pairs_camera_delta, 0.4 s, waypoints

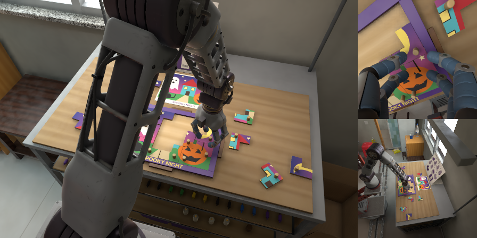R 99 58 887, 1 62 79, 72 54 -44, 32, tips 18 -24 147, 18 24 147, -18 23 146, -18 -24 147. Base. Camera 1677, -1 -63 -78

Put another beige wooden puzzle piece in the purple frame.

position x=+73 y=+15 z=-33 rotation rx=-0.7 ry=-17.0 rz=-21.1 grip=-1 thumb thumb_x=+0 thumb_y=+0 thumb_z=+0 index index_x=+0 index_y=+0 index_z=+0 middle middle_x=+0 middle_y=-1 middle_z=+0 ring ring_x=+0 ring_y=+0 ring_z=+0 | base forward=+0 left=-1 turn_left=+0.0
